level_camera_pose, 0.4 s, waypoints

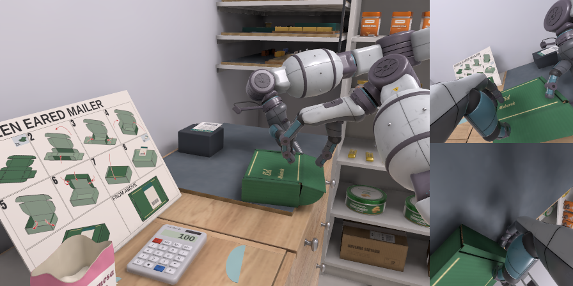R 236 365 976, 24 41 -88, 50 72 48, 52, tips 21 22 153, 30 94 155, 6 94 154. L 220 298 807, -19 97 13, 98 20 -5, 51, tips 21 -22 153, 30 -94 155, 6 -94 155. Base. Camera 422, 0 31 95, 100 -1 0
R559591494524541412550572548052t500500500i500500500m500500500 L555574452481597513598520495051t500500500i500500500m500500500 B500500500

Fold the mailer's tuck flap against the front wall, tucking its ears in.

R559594494525542413551571548037t510516498i501507501 L555575456481598504595520478051
